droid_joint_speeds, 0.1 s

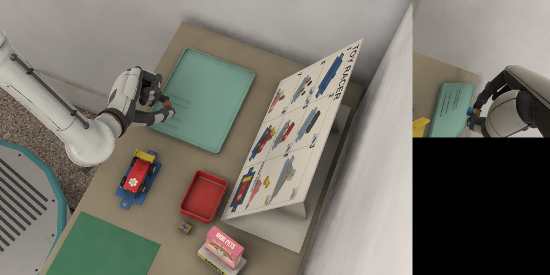R joints 69 30 116 -78 -76 -9, 471 -427 96, 73 -41 -55, 49 87 0, 2, tips 29 47 177, 30 83 178, 8 58 91, -14 53 84, -30 54 77. Torso joints 460. Camera -96 -945 1328, 40 28 -88, 64 -77 5

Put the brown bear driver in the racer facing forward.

[0.45, 0.50, -1.03, -0.62, -1.51, 0.61, 1.00, 0.000, 0.000, 0.000, 0.000, 0.000, 0.000, 0.000, 0.000, 0.000, 0.000, 0.000, 0.000, 0.000, 0.000, 0.000, 0.000]
